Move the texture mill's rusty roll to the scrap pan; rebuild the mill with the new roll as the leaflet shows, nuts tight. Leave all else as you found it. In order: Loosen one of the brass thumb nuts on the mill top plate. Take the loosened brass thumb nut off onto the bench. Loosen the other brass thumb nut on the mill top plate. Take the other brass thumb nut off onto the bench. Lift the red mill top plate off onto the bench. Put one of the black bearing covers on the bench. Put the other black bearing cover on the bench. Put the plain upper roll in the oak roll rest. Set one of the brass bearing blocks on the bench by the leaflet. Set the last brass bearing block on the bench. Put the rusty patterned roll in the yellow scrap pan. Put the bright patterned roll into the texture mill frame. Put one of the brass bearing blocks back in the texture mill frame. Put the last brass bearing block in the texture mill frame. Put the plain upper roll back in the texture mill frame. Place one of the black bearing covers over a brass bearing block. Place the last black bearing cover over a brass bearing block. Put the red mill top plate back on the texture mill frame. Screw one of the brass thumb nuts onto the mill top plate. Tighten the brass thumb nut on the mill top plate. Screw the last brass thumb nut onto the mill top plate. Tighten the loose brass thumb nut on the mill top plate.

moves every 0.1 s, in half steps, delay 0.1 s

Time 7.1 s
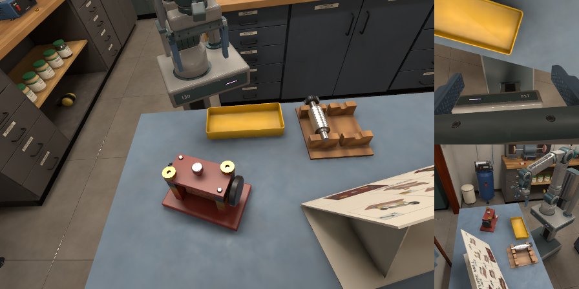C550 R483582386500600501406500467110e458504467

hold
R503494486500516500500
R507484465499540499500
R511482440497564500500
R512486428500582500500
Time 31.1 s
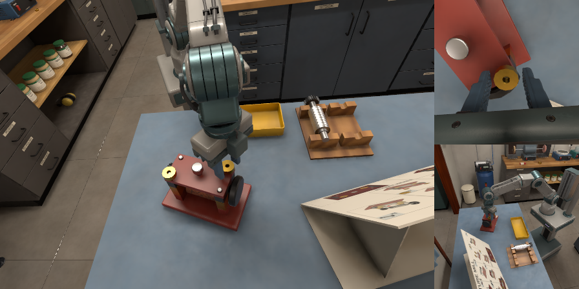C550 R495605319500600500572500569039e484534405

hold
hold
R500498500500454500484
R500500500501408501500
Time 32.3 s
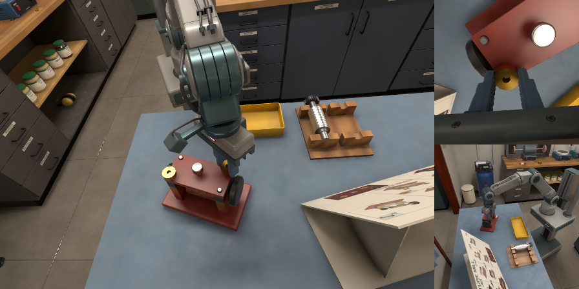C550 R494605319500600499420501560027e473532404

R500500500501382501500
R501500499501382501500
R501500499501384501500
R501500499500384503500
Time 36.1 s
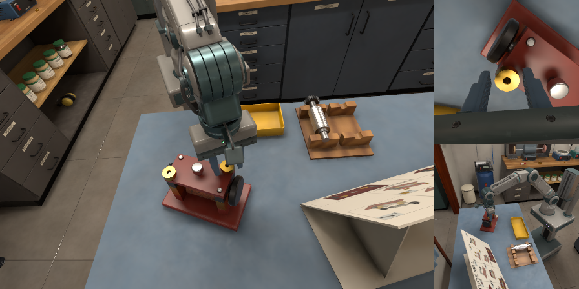C550 R494605319500600500400500490039e470533402

R499500501500616500500
R499498501499618499500
R500498500499618499500
R500500500499616499500
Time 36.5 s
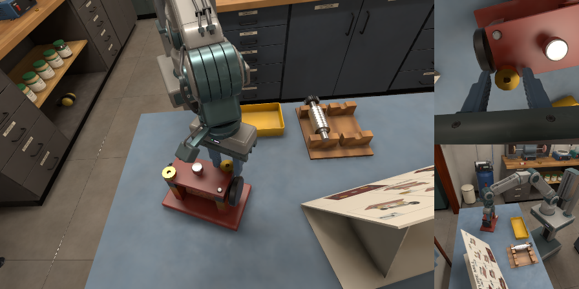C550 R494604319500600500425500566039e475532404

R500500500499616499500
R499500501499616499500
R500500500499618499500
R500500500500618500500
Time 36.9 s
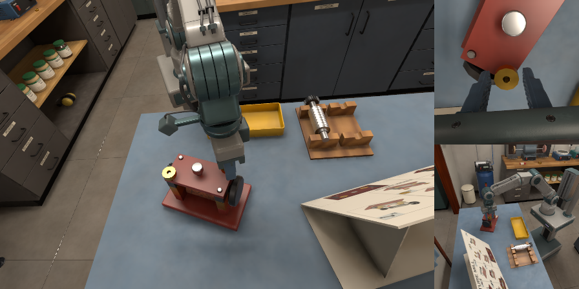C550 R495605319500600500497500600039e480533405

R499498499500616500500
R500500500499608499500
R500500500499572499500
hold
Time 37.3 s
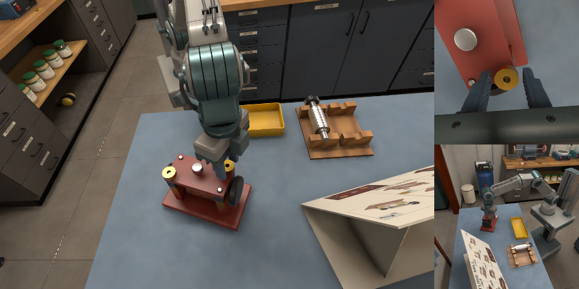C550 R495605319500600500568500573039e484534406

hold
R499500501500500500500
hold
R500500500
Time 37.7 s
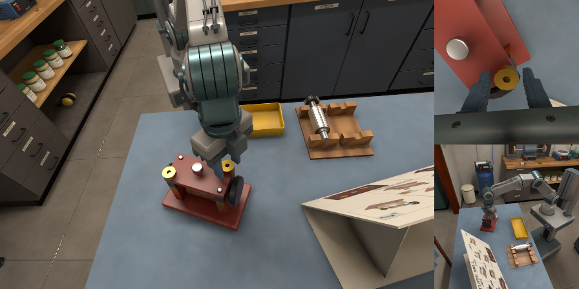C550 R495605319500600500572500569039e484533406

R500500500500474500484
R500500500501432501500e480496495
R500498500501398501500
R500498500501384501500
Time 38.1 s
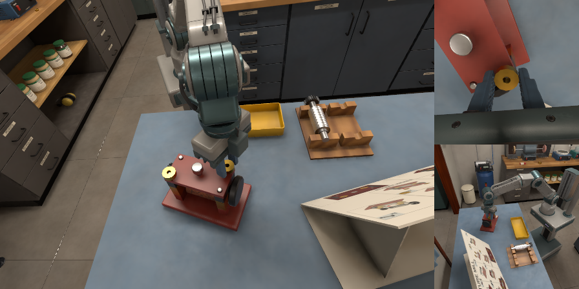C550 R495605319500600500549500587029e481533405

R500498500501382501500
R500498500501382501500
R500498500501382501490
R500498500501384501500
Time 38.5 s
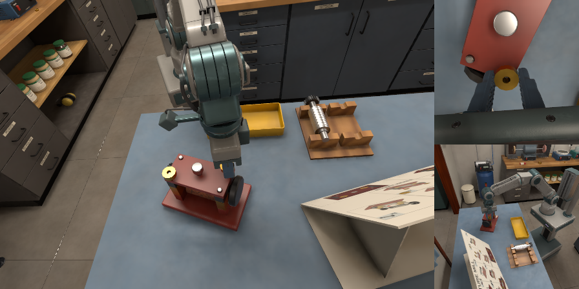C550 R495604319500600500469500595029e477532404

R500498500501384501500
R500498500501382501500
R500498500501382501500
R500498500503384503500
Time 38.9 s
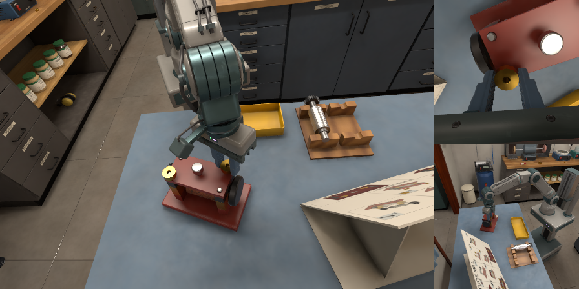C550 R494604319500600499409501542029e472532403

R501498499503384503500
R503498500501382501500
R503498500500382500500
R503498500499382501500
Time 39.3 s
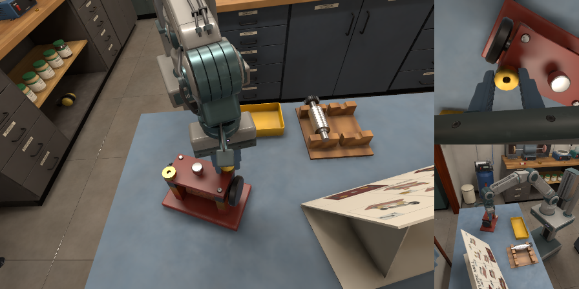C550 R494604319500600500407500463029e468533402

R503498500500384503500
R503498500501384501500
R503498500500382500500e473508490
R503498500500382500500
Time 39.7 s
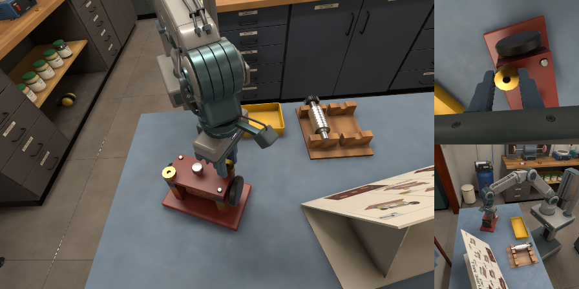C550 R494604319500600500464500407029e463534400

R503498500500382500500
R503496500500382500500
R504496501501382501500
R504498501501384501500
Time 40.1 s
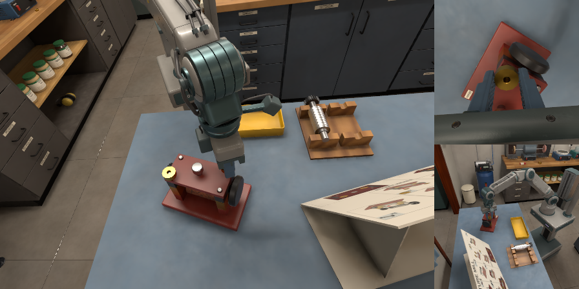C550 R494603319500600500544500410028e459535399

R503502500501384501500
R503500500501382499500
R503500500501406499500
R503500500501452499500
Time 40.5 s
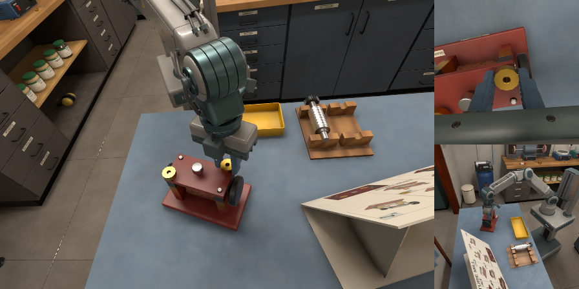C550 R494603319500600500595500470028e455538397

R504500501500486500500
hold
hold
R504482504500512497500
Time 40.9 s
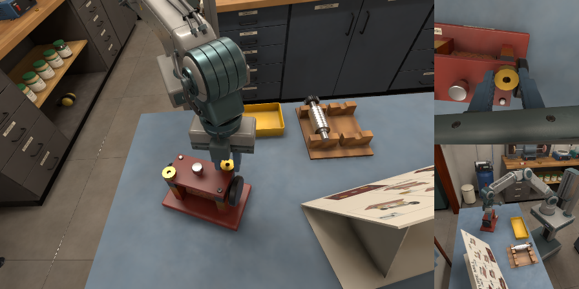C550 R494603319499600500598501482029e455538397

R507466507500524497500
R509470514500544500500
R509490520500562500500
R510508521500572500500
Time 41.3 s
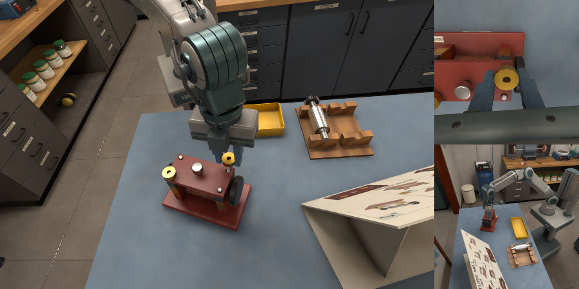C550 R496599321500600500592500462029e457535400

R510512524500574500500e506482517
R512516522500574500500
R510518521500574500500
R510518521500572500500
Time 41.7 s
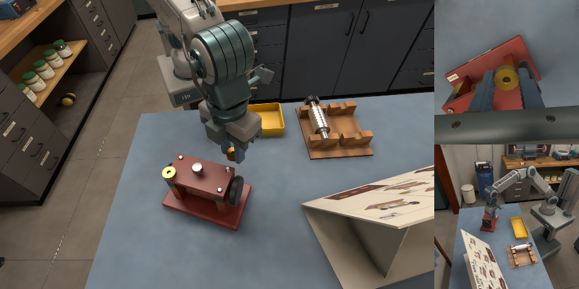C550 R498601325500600500561500421029e459531403

R510520521499572499500
R509520523499574499500
R510522524500574500500
R512522522501572499500
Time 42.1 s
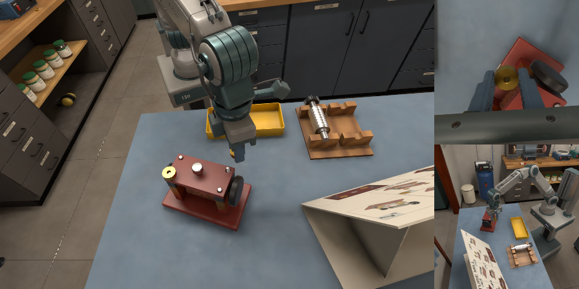C550 R500606329500600500514500401029e462528407

R512524520501572499500
R510522521499572499500
R512524522500572500500
R512526522500572500500
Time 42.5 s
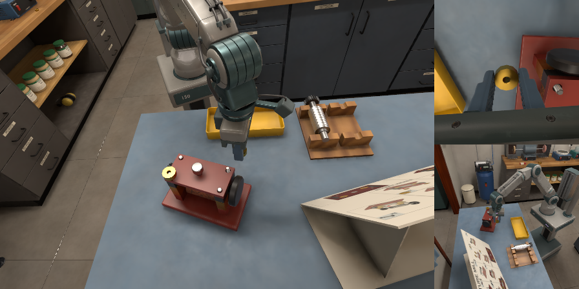C550 R502611334500600500464500407029e466526409

R510528521500574500500
R510532521499574499500
R512534522499572499500
R510542521500572500500
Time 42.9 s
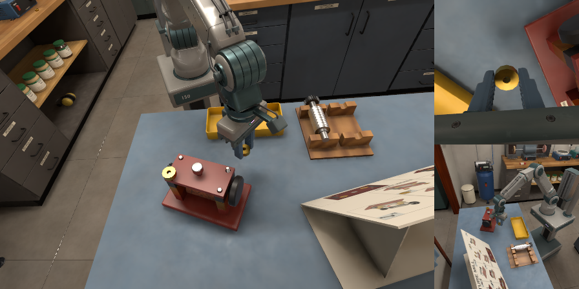C550 R505617338500600500423500436029e470524412

R510546521500570500500
R509552517500556500500
R504550513500540500500
R501534507500520500500
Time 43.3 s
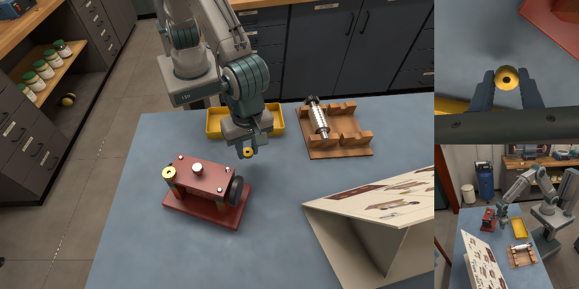C550 R507627342500600500403500475029e474526411

hold
hold
hold
hold
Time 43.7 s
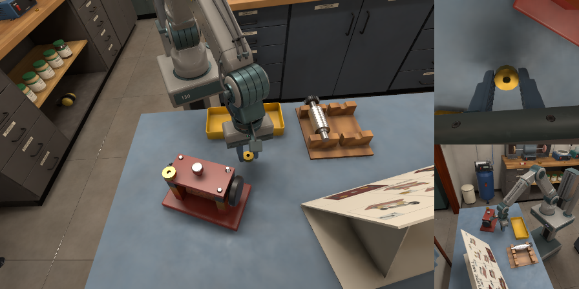C550 R507630342500600500402500480028e475526411

R500516500
R500530500
R500534500
R500524500
hold
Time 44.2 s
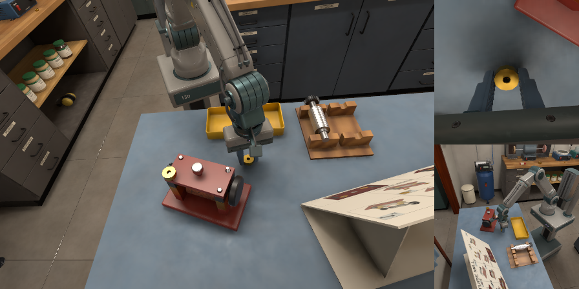C550 R507635342500600500402500480029e476528409

hold
R500500500
hold
hold
hold
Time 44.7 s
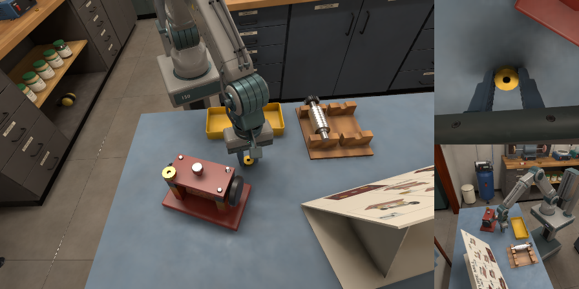C550 R507635342500600500402500480028e476528409

R500500500500500500521
hold
hold
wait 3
R500478500
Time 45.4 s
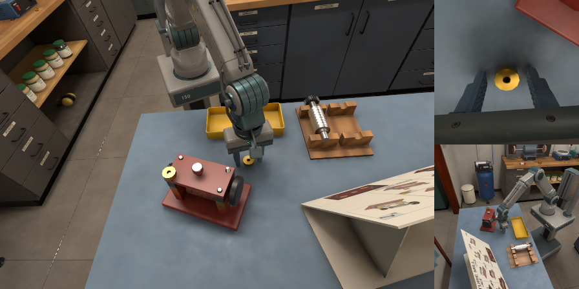C550 R507635342500600500402500480049e476528409

R499454501500502500500
R497428500499504499500
R494414497500508500500
R487404490500524500500
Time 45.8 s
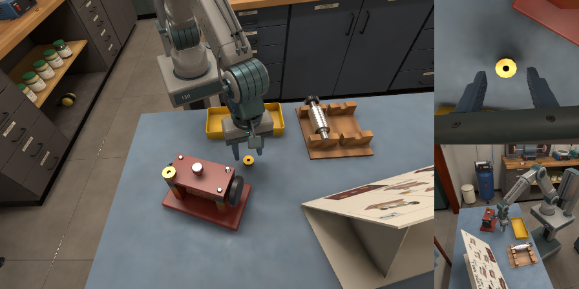C550 R506622342500600500401500483049e474523414

R477406486500542500500
R467422482501560499500
R460438478501570499500
R459454476500576500500
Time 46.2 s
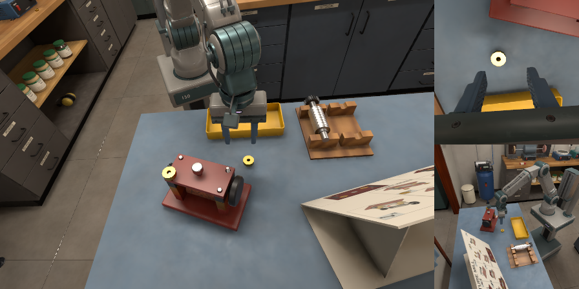C550 R500606339500600500402500521049e473520418

R459464476500576500500
R457474478500576500500
R456480476500576500500
R457482475499576499500
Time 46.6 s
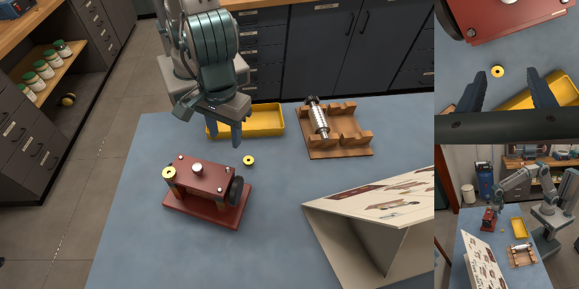C550 R492600334500600500427500568049e473521418

R459484476499576499500
R457486475500576500500
R457486478500574500500
R459486476500574500500
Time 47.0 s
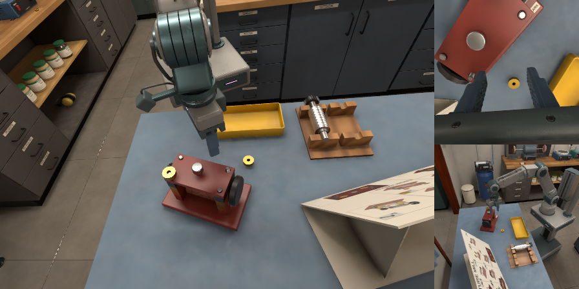C550 R483597329500600500472500596049e473522415

R459484476500576500500
R459486476500576500500
R459488476499576501500
R457490478499574501500
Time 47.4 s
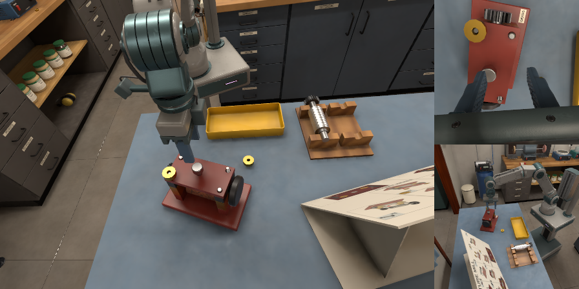C550 R475594324500600500524500597049e473525412

R457492478499574499500
R456496476499576499500
R459498476499574499500
R466512481500564500500
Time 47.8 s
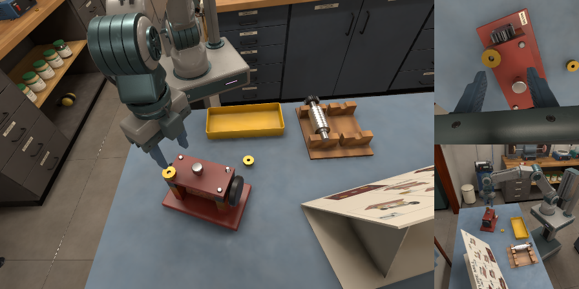C550 R467593320501600500570500571049e472528408

R473522485500548500500
R484518493500528500500
hold
R500500500
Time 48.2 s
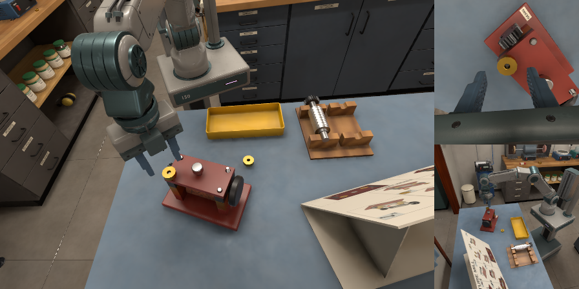C550 R463596318501600500585499553049e472530405

hold
hold
R500524500
R501546501
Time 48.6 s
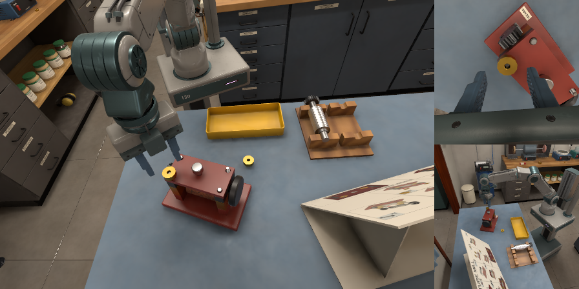C550 R463597318500600500584500554049e472531405

R503554500
R501540501
R500520500499500501500
R500506500
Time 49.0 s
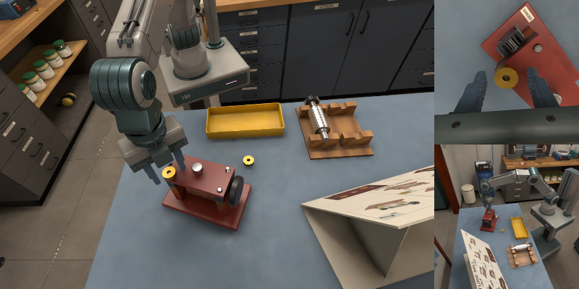C550 R463606318500600500584500554049e473532404

hold
hold
hold
R500500500500500500471
hold
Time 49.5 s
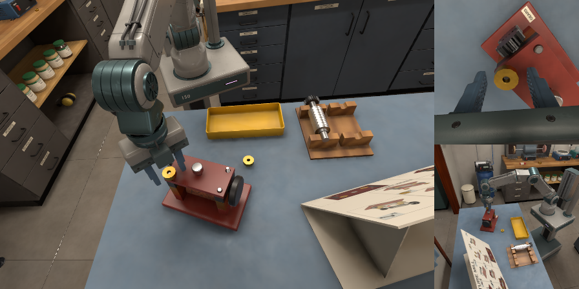C550 R463606318500600500584500554047e474532404

hold
hold
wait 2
R500500500500454500500
R500500500501408501500
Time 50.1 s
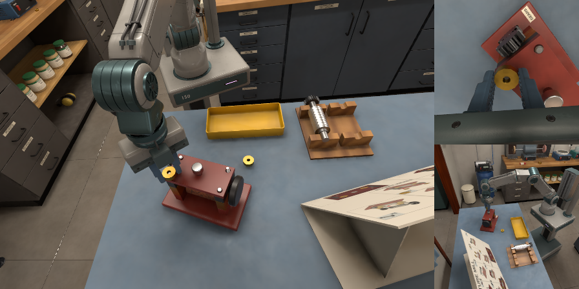C550 R463606318500600500584500555029e473531404

R500500500501384501500
R500500500501384501500e467494499
R500500500501384501500
R500502500503384500500
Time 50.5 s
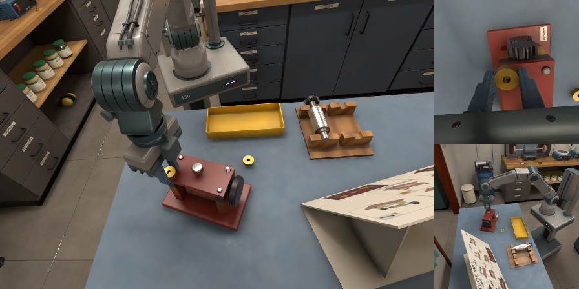C550 R463606318500600500520500598029e467530405

R500502500503382500500
R500502500503382500500
R500502500501382501500
R501502499501384501500
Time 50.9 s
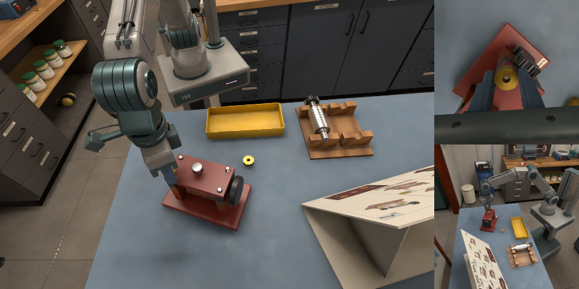C550 R463605318500600500441500581029e462530404

R501502499501384501500
R501502499503384500500
R501502499501382501500
R501502499501382501500
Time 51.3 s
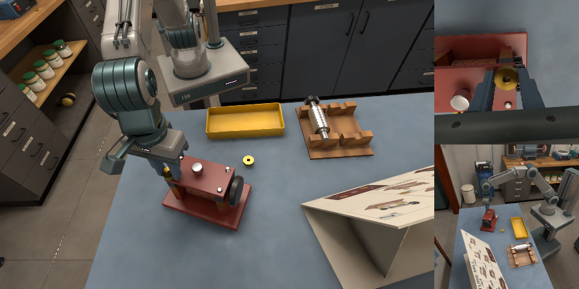C550 R463605318500600500401500513028e457530404

R501502499501382501490
R503502497501382501500
R503502497501384501500
R503502497500384500500
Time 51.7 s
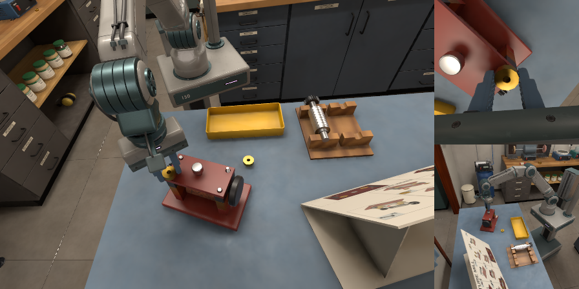C550 R463605318500600500423500436028e453531404

R503502497500382500500
R504502499500382500500
R504502499500382500500
R504504499500382500500e469510495
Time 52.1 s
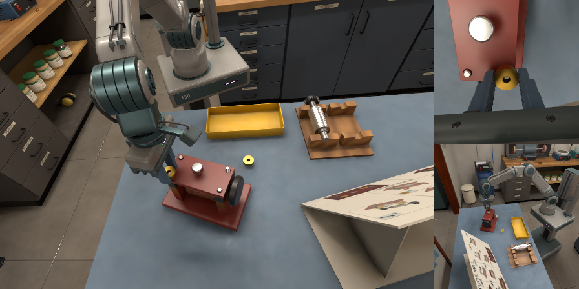C550 R463605318500600500494500400028e448531403

R504504499501382501500
R504504499501384501500
R506504500501384499500
R506504500501390499500
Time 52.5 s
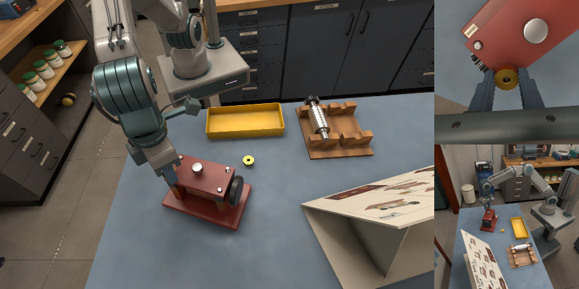C550 R462605318499600500569501427028e442534402

R504504499501428499500
R504504499500470500500
hold
hold
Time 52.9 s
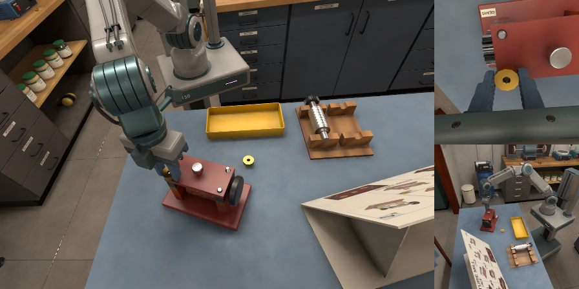C550 R462605318500600500593500462028e440534402

R501500499500500500500
hold
hold
hold
R500500500500500500500
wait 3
R500500500500510500511
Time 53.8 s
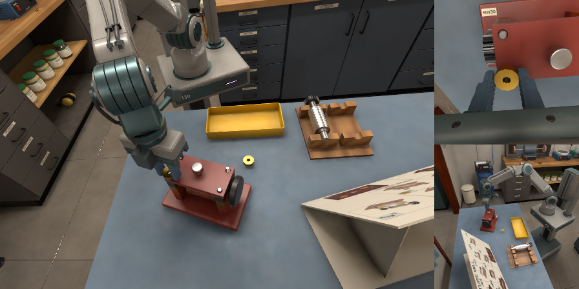C550 R462605318500600500593500463028e440534402

R503502500501548499500
R504502499501590499500
R504502499499612499500
R500500500497616500500
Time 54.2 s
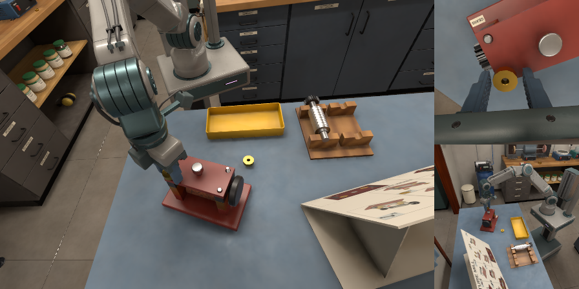C550 R463605317500600500563500422039e444533402

R499500501500618500500
R500500500500618500500
R500500500500618500500
R499498501499616499500
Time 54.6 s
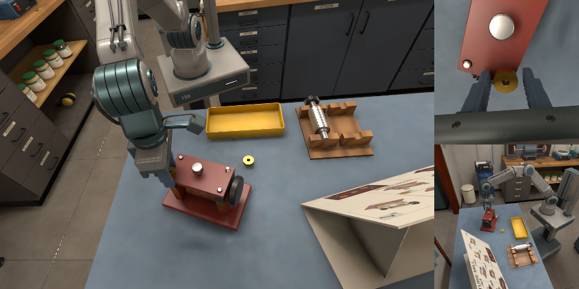C550 R463606318500600500486500401039e449531403

R499498501499616499500
R500500500500616500500
R500500500500618500500
R500500500500618500500
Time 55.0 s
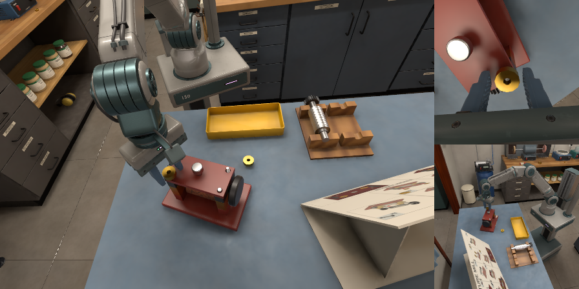C550 R463606318500600500418500443039e454530404

R497498500499616499500
R500498500499616499500
R500500500499616499500
R500500500500618500500e518500501
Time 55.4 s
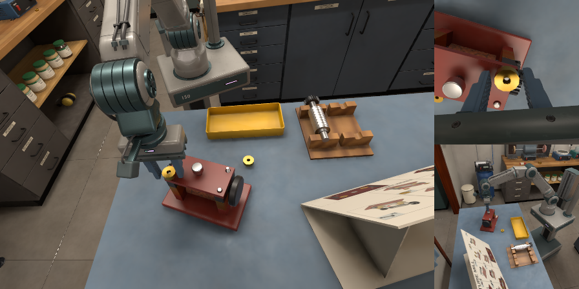C550 R463605318500600500402500521039e459530404

R500500500500618500500
R500498500500616500500
R500500500497616500500
R500500500497616500500
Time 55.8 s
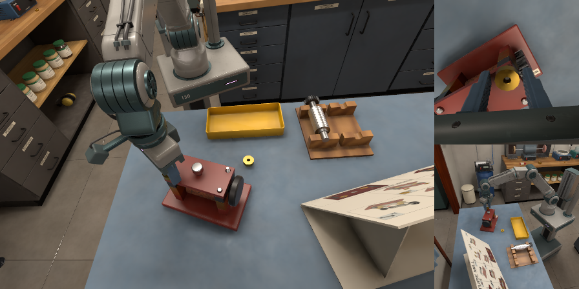C550 R463605318500600500448500586039e464530404

R499500501499618499500
R500498500499618499500
R500500500499616499500
R500500500499616499500
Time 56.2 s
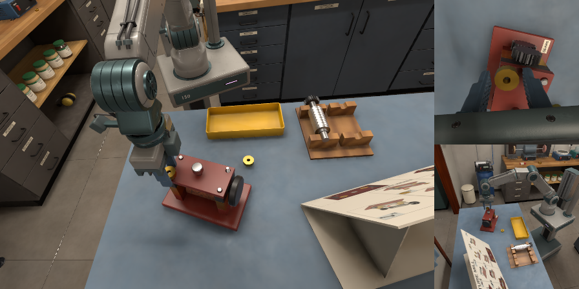C550 R463605318500600500527500596039e469530404

R499500501500616500500
R499500499500610500500
R500500500500572500500
hold
